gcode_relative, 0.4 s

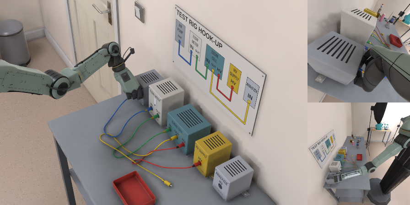R 757 66 41, 24 7 -97, -13 -99 -11, 3, tips 21 40 128, 25 69 131, 8 54 76, -14 52 67. Base. Camera -99 -1202 1366, 45 59 -67, 80 -60 1

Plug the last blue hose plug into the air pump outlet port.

G91 G1 X-7.3 Y-0.1 Z7.8 A0.0 B0.0 C0.0 S10.4
M100 (thumb) 0.7 -7.8 1.2
M100 (index) -0.9 8.3 -0.6
M100 (middle) 0.0 -0.5 3.4
M100 (ring) 0.0 -0.6 3.4
M100 (base) -0.3 0.0 0.0
